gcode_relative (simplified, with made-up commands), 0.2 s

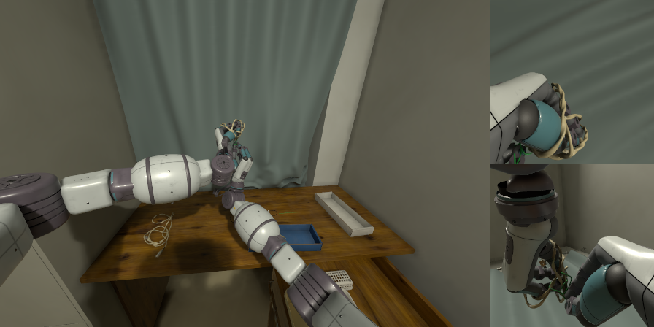R 910 42 553, 69 28 67, -29 -74 61, 0, tips 20 51 151, 25 63 153, 9 56 79. L 908 26 641, 68 -66 32, -63 -75 -21, 0, tips 20 -54 153, 31 -62 155, 6 -62 154. Base. Head 0 23. Camera 179 1 770, 92 0 -39, 0 -100 0

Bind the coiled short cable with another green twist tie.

T1 G91 G1 X-6.7 Y-0.7 Z-2.6 A-0.3 B-0.4 C-0.9 S0.0
T2 G91 G1 X-4.6 Y3.4 Z-2.4 A-3.2 B0.3 C6.2 S0.1
